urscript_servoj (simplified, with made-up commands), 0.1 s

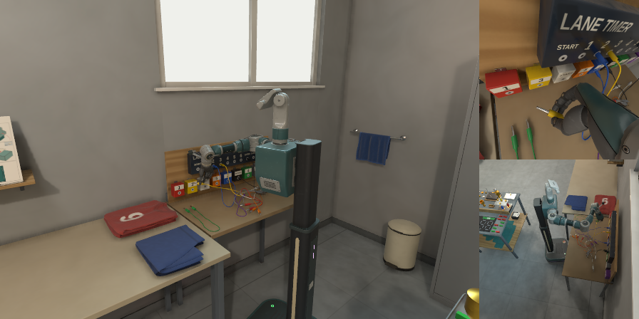R joints 87 24 -94 90 -119 91 -47, 610 -22 955, 9 31 -95, 49 -84 -23, 9, tips 15 33 124, 23 56 125, 7 58 125, -10 43 56, -22 42 50. Torso joints 706. Base. Camera -601 1145 1556, 59 -76 -26, -79 -61 0
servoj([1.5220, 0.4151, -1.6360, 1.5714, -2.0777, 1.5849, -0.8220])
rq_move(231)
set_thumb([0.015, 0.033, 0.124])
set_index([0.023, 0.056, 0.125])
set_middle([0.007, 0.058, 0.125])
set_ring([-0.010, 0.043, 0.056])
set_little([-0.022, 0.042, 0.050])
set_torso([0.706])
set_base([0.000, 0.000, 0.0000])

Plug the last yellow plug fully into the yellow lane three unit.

servoj([1.4555, 0.3343, -1.6563, 1.4464, -2.1454, 1.4827, -0.7992])
rq_move(255)
set_thumb([0.018, 0.053, 0.117])
set_index([0.022, 0.046, 0.122])
set_middle([0.006, 0.049, 0.120])
set_ring([-0.010, 0.043, 0.055])
